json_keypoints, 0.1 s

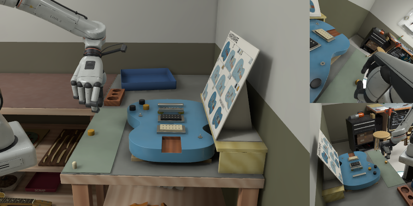R 408 -158 92, 2 0 -100, -59 -81 -1, 16, tips 24 40 155, 24 93 157, 9 62 105, -14 57 93, -31 56 83. Base. Camera -5 -1145 512, 52 78 -35, 83 -56 0
{"arm": {"points": [405.5, -157.9, 211.7, 418.1, -143.1, 91.9, 397.0, -172.1, 91.5], "thumb": [24.1, 40.4, 154.8], "index": [24.5, 93.5, 156.9], "middle": [9.1, 61.6, 105.0], "ring": [-14.0, 56.9, 93.2], "little": [-30.6, 56.2, 83.0]}, "base": [0.0, 0.0, 0.000]}

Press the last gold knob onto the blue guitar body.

{"arm": {"points": [374.9, -155.9, 192.6, 385.7, -141.3, 72.7, 364.7, -170.0, 72.6], "thumb": [24.2, 41.1, 155.1], "index": [23.7, 92.4, 156.8], "middle": [9.1, 61.7, 105.2], "ring": [-14.0, 56.9, 93.9], "little": [-30.4, 55.8, 84.2]}}
